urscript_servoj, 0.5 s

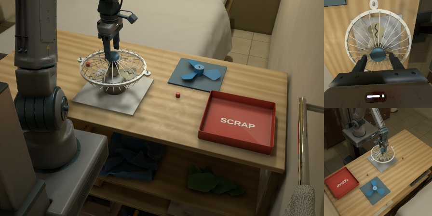R joints -16 18 -22 113 8 51 82, 499 -25 185, 0 0 -100, -100 5 0, 66. Torso joints 500. Base. Camera -529 -447 816, 76 17 -63, 24 -97 4
servoj([-0.2712, 0.3099, -0.3858, 1.9719, 0.1483, 0.8822, 1.4289])
rq_move(102)
set_torso([0.500])
set_base([0.000, 0.000, 0.0000])

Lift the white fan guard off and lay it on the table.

servoj([-0.2638, 0.3303, -0.3811, 1.9856, 0.1601, 0.8482, 1.4169])
rq_move(195)
set_base([0.000, 0.000, -0.0002])
